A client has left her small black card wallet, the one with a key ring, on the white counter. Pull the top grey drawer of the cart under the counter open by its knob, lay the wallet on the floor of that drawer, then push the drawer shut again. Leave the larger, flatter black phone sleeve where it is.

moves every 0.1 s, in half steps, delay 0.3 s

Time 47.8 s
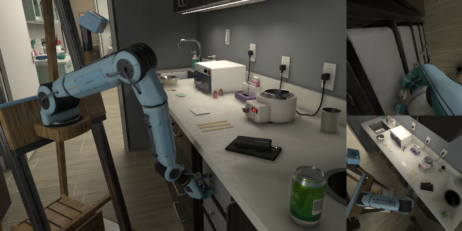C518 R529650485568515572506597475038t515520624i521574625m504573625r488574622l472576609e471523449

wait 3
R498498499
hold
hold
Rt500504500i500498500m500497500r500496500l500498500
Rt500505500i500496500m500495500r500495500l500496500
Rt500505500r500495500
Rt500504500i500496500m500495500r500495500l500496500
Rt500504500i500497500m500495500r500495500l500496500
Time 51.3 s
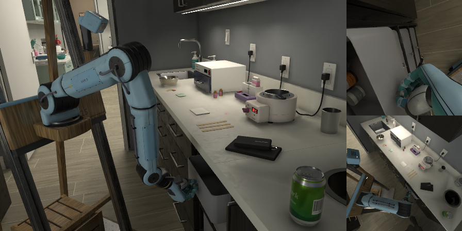C518 R508650480568515572506597475010t516533624i521556625m504558625r488553622l473555610e465521442

R382500474
R388500475
R397500476
R414500479
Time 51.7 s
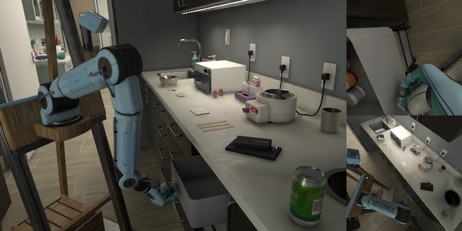C518 R489650475568515572506597475010t516533624i521557625m504558624r488553622l473555610e459522434

R434500485
R456500491
R474500496
hold
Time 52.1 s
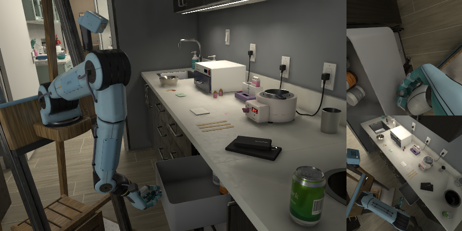C518 R474650472568515572506597475010t516533624i521556625m504558624r488553622l473555610e453524428

hold
hold
Rt500525490i499489495m501492496
Rt499518494i499494498m501495498r500499499
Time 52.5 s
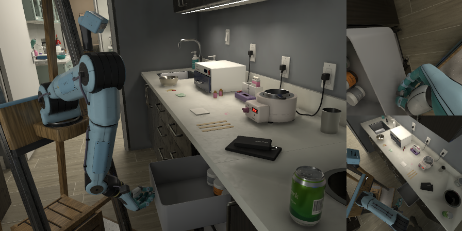C518 R470650471568515572506597475010t516533624i521557625m504558624r488553622l473555610e452525426

Rt498500501i500512503m500509502r501491491l501498498
Rt498477503i501533503m500528504r503482472l507485485
Rt498460500i502541501m500542501r503486455l508481466
Rt500462498m502535500r501496459l505487458
Ri502521496r499505474l500499466
Rt501488497i501510497m502510498r499504490l499503486
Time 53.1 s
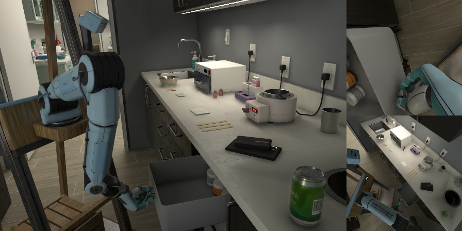C518 R469650471568515572506597475039t515522627i522576629m504575628r490539603l477545601e452525426

Rr500501496l500501496
Rt500497499r500500498l500500498
R496498500t500504501i500497501m500499500r500500498l500500497
R485494493t500505502m500499500
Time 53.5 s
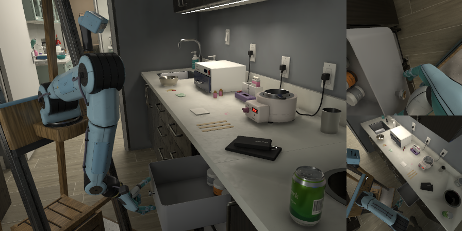C518 R469650471568515572506597475096t515489623i524604625m506604626r490540568l479539563e452525426

R472486485498498503500t500503501m500496500
R468466468493496512500
R474446455489492521500
R489432450487492525500
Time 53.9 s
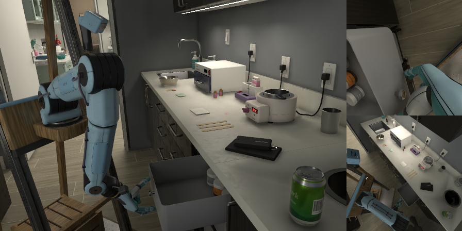C518 R468650470568515572506597475096t515491624i524603625m506605625r490540566l479539560e450525425

R503428454484490525500
R515424457481490526500
R523420463481490526500
R529418469481492523500
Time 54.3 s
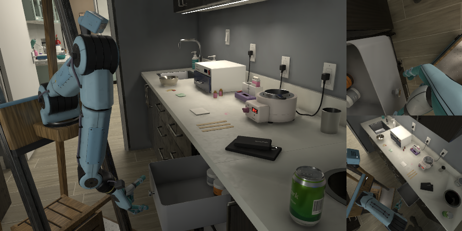C518 R464642463563526573496595469095t515492624i524602625m506602625r490540566l479539560e448506433

R533420478480492521500
R541420490477492518500
R549420500475492517500
R556424509473494514500
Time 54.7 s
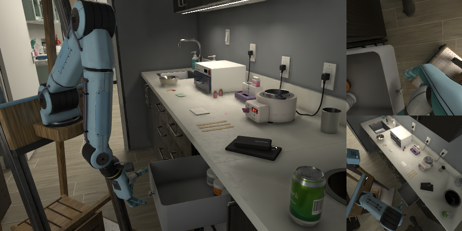C518 R468629456554543573484590459096t515492624i524602625m506602625r490540566l479539560e445486450

R558432513475496510500
R561442515477498507500
R563450516478498505500
R571452514475498506500
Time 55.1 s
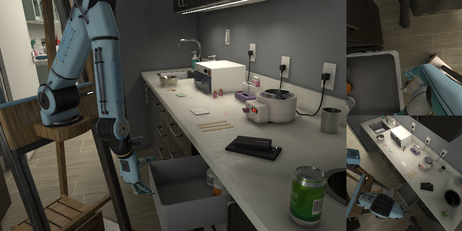C518 R476617456546558567478581445096t515492624i524602625m506602625r490540566l479539560e443474470

R581450513474498505500
R595448514470500507500
R610446517467500508500e538514644
R622448520462502507500
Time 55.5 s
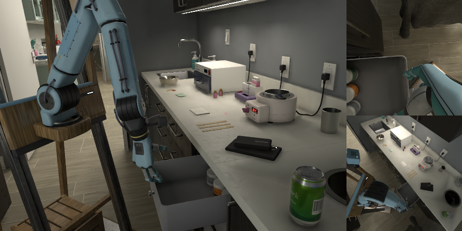C518 R487609458542569559476571434096t515492624i524602625m506602625r490540566l479539560e443469486

R629448524458504507500
R630450529456506506500
R631454535455506505500
R631458539456506503500
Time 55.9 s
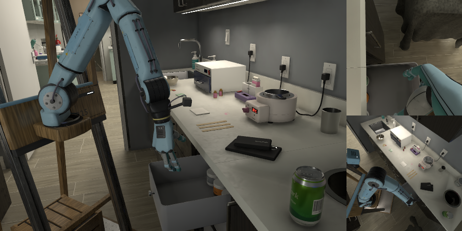C518 R505601459539581544473556422096t515492624i524602625m506602625r490540566l479539560e450473511

R631460544454508502500
R630462548452508501500
R627466553451510500500
R623470556452510498500
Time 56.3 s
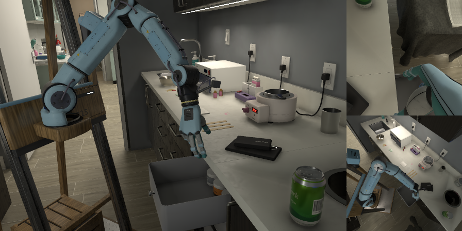C518 R528594464537591520468533411096t515492624i524602625m506602625r490540566l479539560e459489539

R616474556454510497500
R595480548462508497500
R571486537471506498500
R539492520482504498500
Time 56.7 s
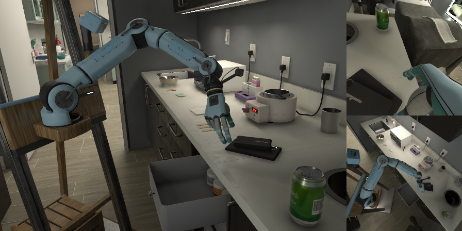C518 R550588472537593492463506407096t515492624i524602625m506602625r490540566l479539560e466514558

R518496509
hold
hold
hold
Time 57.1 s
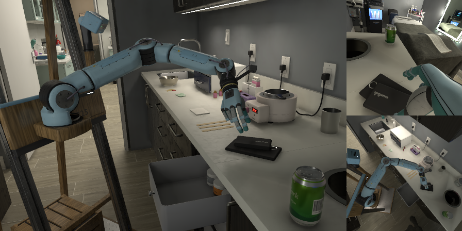C518 R562585477537590475460491409096t515492624i524602625m506602625r490540566l479539560e469526562

hold
hold
R497498498
hold
R497498498
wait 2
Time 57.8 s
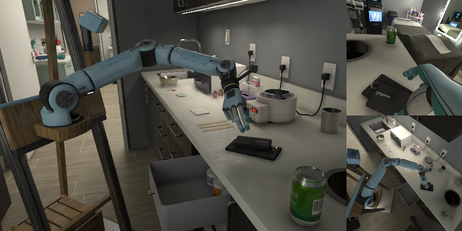C518 R562586477537590475460491409096t515492624i524602625m506602625r490540566l479539560e469527562

R507516493503500499500
R516536486506500499500
R521556482507502497500
R517562485
R511558490504500498500
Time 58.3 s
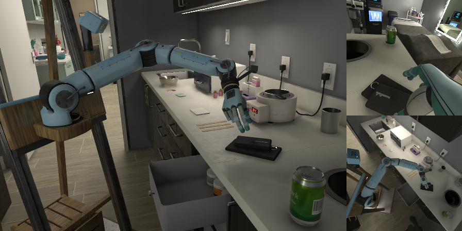C518 R562587476537590476460492409096t515492624i524602625m506602625r490540566l479539560e470528560

R503548495503500499500
R499526497
R498512499
hold
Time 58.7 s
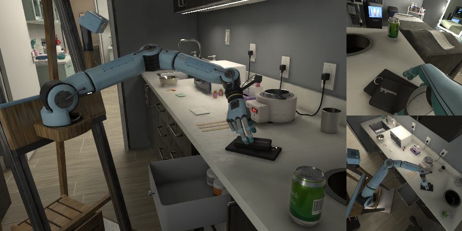C518 R566598474538590478459495409096t515492624i524602625m506602625r490540566l479539560e474533557

hold
hold
hold
hold
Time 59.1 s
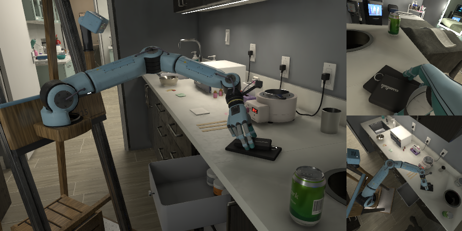C518 R566600474538590479459495409096t515492624i524602625m506602625r490540566l479539560e474534557

hold
R498496503
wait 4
Rt500504500i500497500m500497500
Rt500508500i500494500m500493500
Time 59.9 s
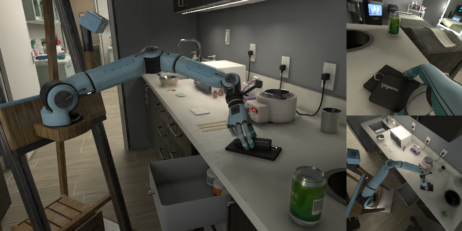C518 R566600474538590479459495409095t515492624i524602625m506602625r490540566l479539560e474534557

Rt500510500i500491500m500490500
Rt500511500i500490500m500489500
Rt500510500i500490500m500489500
Rt500506500i500496500m500495500
Ri500501500m500499500
Rt500514500i499497500m500496499r500501498l500501498
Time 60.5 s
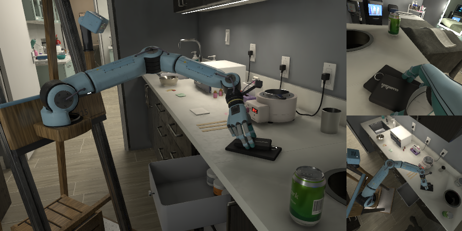C518 R566600474538590479459495409073t515503624i524591626m506591625r490540566l479539560e474534557

Rt501522499i499492500m500491499r500500497l501500497
Rt501523499i499490501m500489499r500500497l501500497
R498486499t501523498i499488500m500487499r500500497l501501497
R498468499m500486499r500500497l501500497
R498450499r500500497l500500498
R497442501i500490500r500500497l500500498
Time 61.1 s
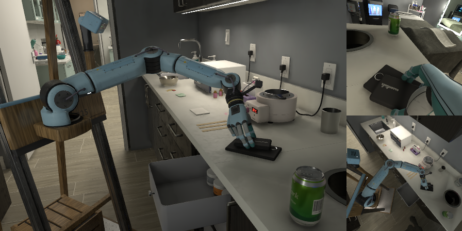C518 R566600474538590479459495409066t515509625i523589626m506590625r490540563l479539557e474533557

R497448501
Rm500490498r500501497l500501498
R498484499t501518498m500491498l500501498
Rt501515499i500493500m500492499
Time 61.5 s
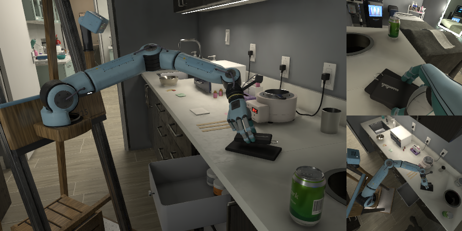C518 R566593474538590479459495409062t515510625i523587626m506586625r490540560l479540554e473529557

Rt500513499i500495500m500494499r500501499l500501498
Rt500510500i500496500m500496500
R496496500t500508500i500497500r499501499l500501499
R480490497499500497500i500498500m500496500r499501499
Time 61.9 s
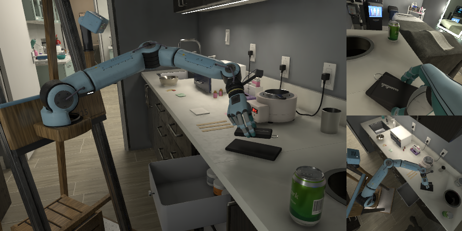C518 R566590474538590479459495409060t515511625i524586626m506586625r490541557l478541552e473528557

R459486493498502496500t500511499i500496500m500495499r499501499
R425490488498502492500t501517498i499493500m499492499r500501500e461478547
R396502485496504491500t501519498i499491500m499490499r500501500e446474560
R374512483497504489500t501522497i499489499m499487498e438472565
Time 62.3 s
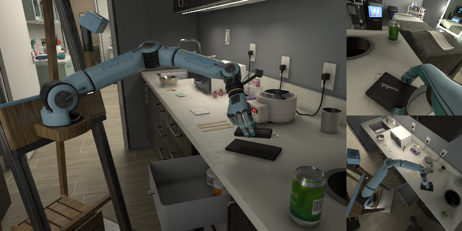C518 R565590474538590478459496409062t515510625i524587626m506587625r490542556l478542551e471526558

R363518481497506489500t501520497m500488498e437470560
R359520480496506491500t501519498
R357520479497504493500t501515498i500494500m500493499
R358520478496504495500t500510499i500496500m500495500
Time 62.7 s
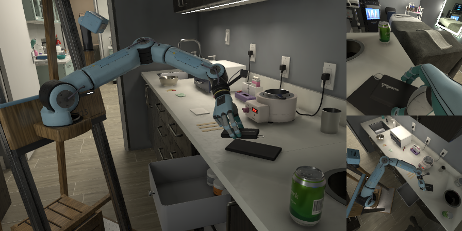C518 R548590471543587476457497410060t515511625i523586626m506586625r490543556l478542551e462522568

R360522479498504496500t500507499i500498500m500497500
R361526481t500505500i500499500m500497500
R364532484499502502500t500504500m500498500r500500501l501499502
R378540488500500504500t500503500r500499503l501499503
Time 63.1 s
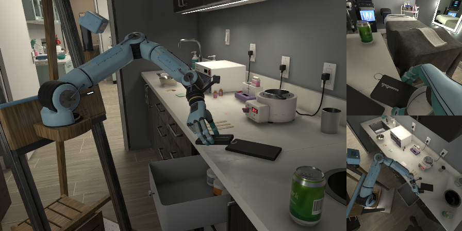C518 R524594468546585474455497411060t515511624i523586625m506586625r490543556l478542551e452516575

R400550494500496507500t500507500i500497500m500496500
R431566502503492511500t501513499i500495500m500493499
R460580511503488514500t501520498i500491500m500490498r500500499l500500499
R492598521503482514500t501522498i500490500m500489498r500501498l500501498
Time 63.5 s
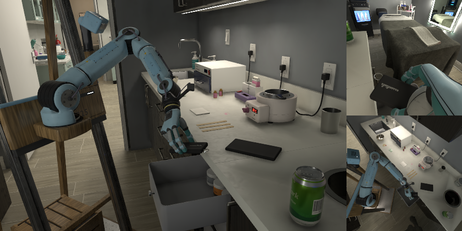C518 R502600465546585473455496411064t515508624i523587625m506587625r490542558l479541553e448511576

R511614531503476514500
R523622538503470511500t501518499i499492500m500491499r500501498
R525624544502466508500t501515499i499494500m500492499l500500499
R522620544502466504500t501511499i500495500m500494499
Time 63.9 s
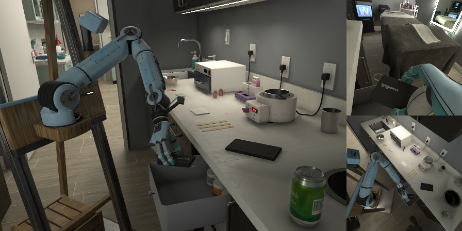C518 R496615467541588478462494408061t515510624i524586626m506586625r490542558l478541552e453515574

R516614538502468501500t500509500i500496500
R508602529503474499500t500508500m500495500
R503592521504480498500t500507500i500497500e534566491
R500580514t501511499i500496500m500494500e526562495
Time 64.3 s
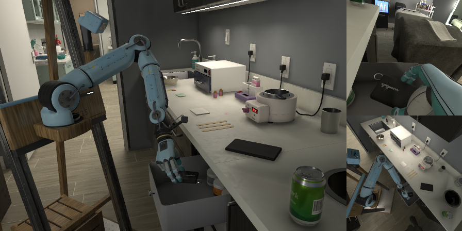C518 R500636474541590486481494402061t515510625i524586626m506586625r490543556l478541551e461526572

R499570509501492498500t501517498i499493500m499491499l501500501
R500556504t501522497i499490500m499489498l501500500
R497544501
R498536499t501518498i500491499m500490498
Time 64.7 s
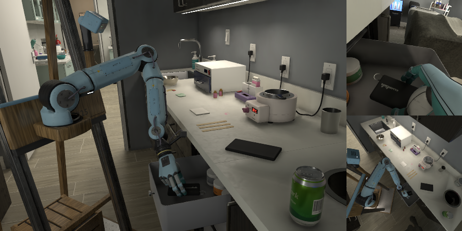C518 R501652478543590492492495400062t515509625i524586626m506586626r490543556l478541551e466537570

R498530499t501514499i500494500m500492499
R498518499t500510499i500496500m500494499
Rt500507500i500497500m500496500
Rt500505500i500498500m500497500
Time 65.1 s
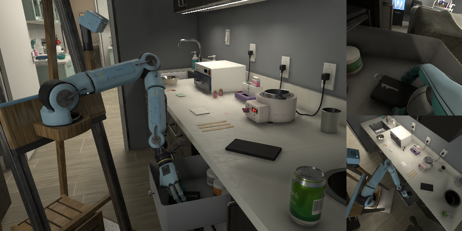C518 R501660479543590493493495400060t515511624i524585625m506586625r490543556l478541551e467544570

Rt500504500i500499500r500499501l500500501
Rt500507500i500497500m500496500r500499502l500499502
Rt500512499i500494500m500493499r500500501l500500501
Rt500506500i500497500m500496500
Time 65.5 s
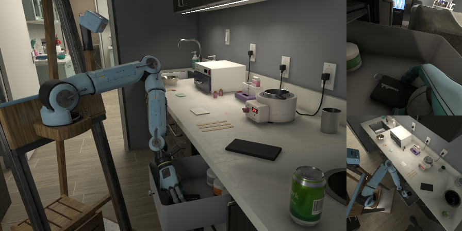C518 R501662478543590492493495400063t515509624i524587625m506587625r490542557l478541551e467546570

Rt500501500i499500500m500499500r500501499l500501499
Rt500499500i500501500m500501500r500500499
Ri500501500
Rt500499500i500501500m500501500
Ri500501500m500501500
Rt500495500i500505500m500505500
Rt500490500i500510500m500509500r500499502l500500502
Rt500487500i499509500m500511500r500497504l501498505
Ri500509500m500504500r500498506l500499503
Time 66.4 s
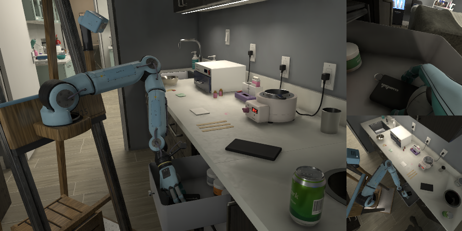C518 R501662479543590492493495400068t515506624i524589625m506589625r490543557l478542551e467545570

R500486500t500500499i500501500r500500504l501498505
R500464500t500501500i500501500m500501500r500500504l501499504
R508434498498496492500i500498500m500501500r500500503l501499503
R518410494494490482500l500500502
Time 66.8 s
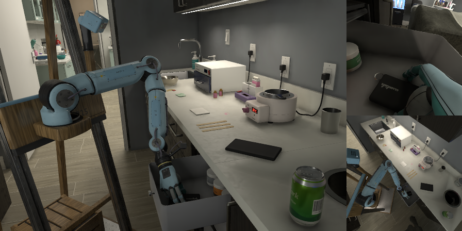C518 R501662479543590493493495400092t515493624i524601626m506599625r490540562l478540555e467545570

R525404487487484471500r500500502e479468515
R526412481480478460500e481512523
R515424472475478454500e481558535
R498430461471480449500e483594539
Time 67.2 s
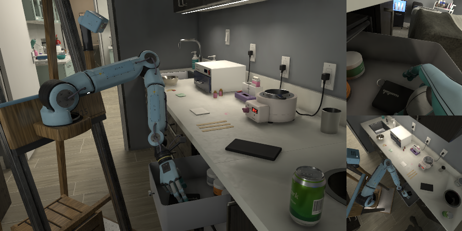C518 R504651478548587493496494400090t515494625i524599626m506599626r490540565l479539559e465536571

R470430453466484448500
R442428445463488446500
R415430444463490446500e471666527
R392436449465490447500e468678513
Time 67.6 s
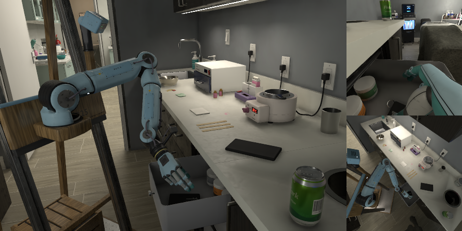C518 R507637473570570488504479402090t515494625i524599626m506599625r490540566l478539560e462548576

R378448461470488450500e460686501
R367462471476486452500e454688488
R367484483482484458500e448678477
R371506495485482467500
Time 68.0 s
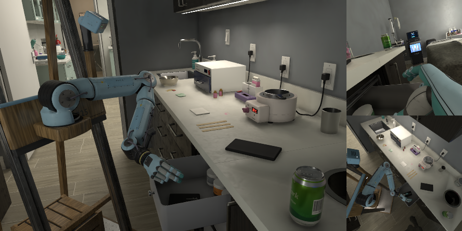C518 R493625464588543481501459409090t515494625i524599626m506599625r490540566l478539560e458576580

R388530506490482482500
R408550516495484497500
R432574521501486513500
R455598531504488528500
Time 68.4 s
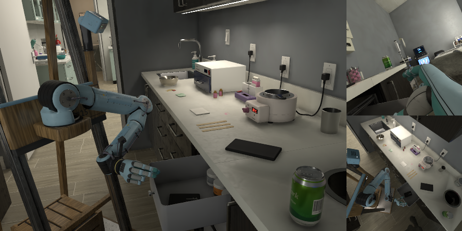C518 R472622461597520487499449414090t515494625i524599626m506599625r490540566l478539560e449603576

R481610535506492539500e466516517
R503610540507494545500e479490522
R521592534506496539500e492476524
R532564527504498528500
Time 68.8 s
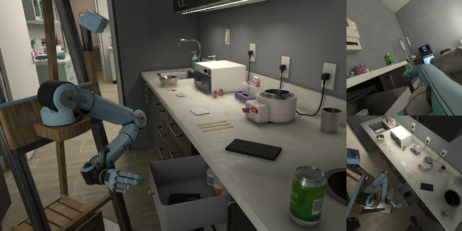C518 R461636466596529494510450414090t515494625i524599626m506599625r490540566l478539560e441612576

R529536518501498517500
R518514509502500508500
R507504504
hold
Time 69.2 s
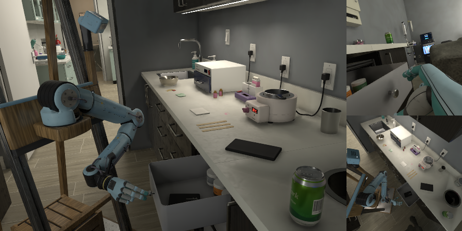C518 R464651471588548497522456413090t515494625i524599626m506599625r490540566l478539560e441608579

hold
hold
hold
hold
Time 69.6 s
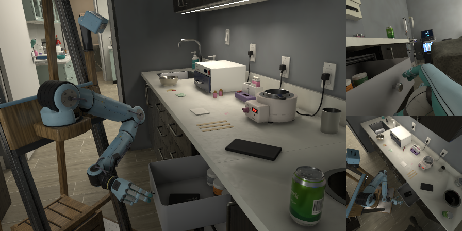C518 R466652472587550498523457413090t515494625i524599626m506599625r490540566l478539560e441607579

hold
R501500498
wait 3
R511498505
R527496510
R547496515
R562498518
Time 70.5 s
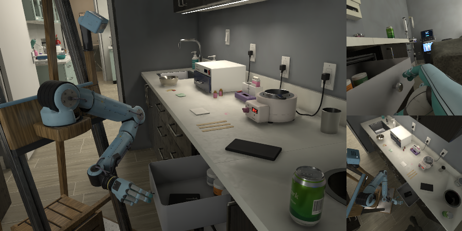C518 R467653472587550498523457413090t515494625i524599626m506599625r490540566l478539560e442607579

R583500521e520450513
R603500524e523444512
R615498527e524440510
R620498530
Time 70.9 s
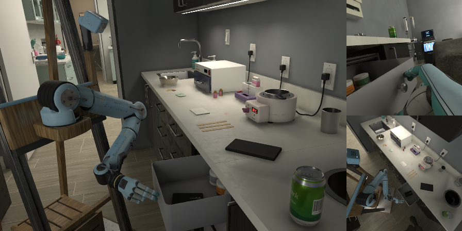C518 R476652475587550497522457413090t515494625i523600625m506599625r490540566l478539560e445600581

R622498531499498502500i502499500
R624498532
R625498531e525454497
R623496530i503498500e525458494
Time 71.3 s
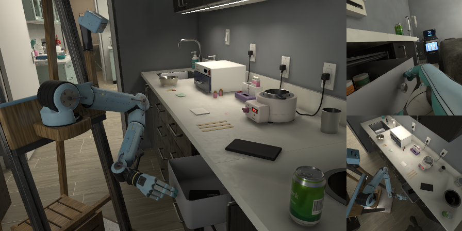C518 R495653479587550497522457413091t515494625i523600625m506599625r490540566l478539560e449590582

R614498529e520468494
R602496526i503497501
R581498522
R560496517
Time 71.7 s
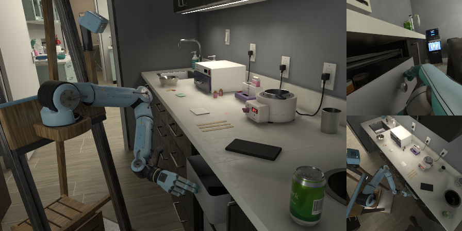C518 R515653484587550497522457413091t515494625i523600625m506599625r490540566l478539560e454582581

R544498513
R536498511
R524498508i502497501
hold
